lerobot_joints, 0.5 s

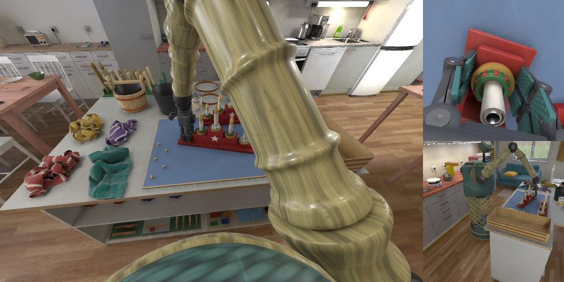R joints 137 -11 1 100 11 -37 119, 767 -125 47, 1 0 -100, 87 -49 0, 57. Torso joints 558. Base. Head -20 43. Camera 128 -29 592, 69 -25 -68, -34 -94 0
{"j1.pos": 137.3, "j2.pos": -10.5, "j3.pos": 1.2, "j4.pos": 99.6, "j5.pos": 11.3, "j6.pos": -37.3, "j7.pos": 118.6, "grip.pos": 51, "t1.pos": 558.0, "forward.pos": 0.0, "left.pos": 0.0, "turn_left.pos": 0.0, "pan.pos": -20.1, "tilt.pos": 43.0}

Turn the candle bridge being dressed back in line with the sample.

{"j1.pos": 139.1, "j2.pos": -9.2, "j3.pos": 4.1, "j4.pos": 103.3, "j5.pos": 7.7, "j6.pos": -35.3, "j7.pos": 111.0, "grip.pos": 42, "t1.pos": 558.1, "forward.pos": -0.1, "left.pos": 0.0, "turn_left.pos": 0.0, "pan.pos": -20.0, "tilt.pos": 43.0}
